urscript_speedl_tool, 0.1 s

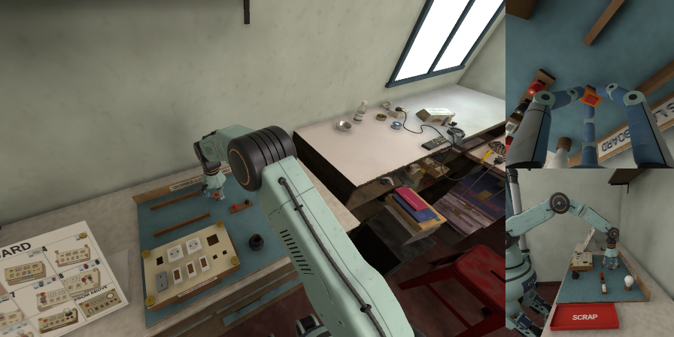R -154 674 524, 0 100 0, -60 0 80, 22, tips 0 -18 145, 18 9 146, -17 9 146. Base. Camera 732, 0 70 71, 100 0 0

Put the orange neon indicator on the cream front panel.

speedl(in_tool([0.218, -0.114, -0.084, 0.05, -0.06, 0.17]), a=5)
rq_move(243)
set_thumb([0.000, 0.000, 0.000])
set_index([0.000, 0.000, 0.000])
set_middle([0.000, 0.000, 0.000])
set_base([0.000, 0.000, 0.00])
